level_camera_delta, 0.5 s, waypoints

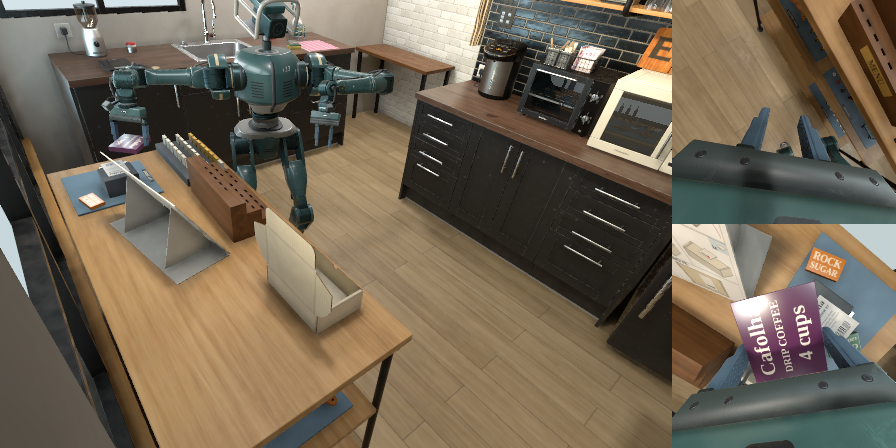R -699 661 1323, -3 98 -20, -100 -1 8, 98. L -3 675 1432, -4 91 -41, -99 0 10, 40. Base. Camera 875, 4 60 80, 100 -7 0

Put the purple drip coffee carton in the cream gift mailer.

R689498439499548499495 L500500500 B500500500
